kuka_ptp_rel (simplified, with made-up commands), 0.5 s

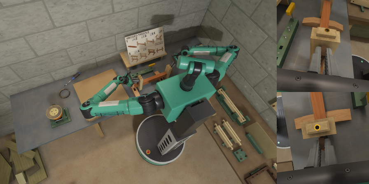R joints 71 67 -91 123 89 -59 141, 449 -234 193, 0 40 -91, 100 0 0, 9. L joints 56 64 -85 118 -61 33 -68, 445 134 195, 2 -85 -53, -100 -1 -1, 9. Torso joints 719. Base. Camera -292 532 1527, 41 -24 -88, -42 -91 5

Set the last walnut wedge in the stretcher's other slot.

R: PTP_REL {A1 -0.40, A2 -0.37, A3 -0.16, A4 -0.56, A5 -0.24, A6 0.34, A7 -0.21}
R: GRIP(0.0)
L: PTP_REL {A1 -0.45, A2 -0.46, A3 0.07, A4 -0.75, A5 0.21, A6 0.02, A7 -0.61}
L: GRIP(0.0)
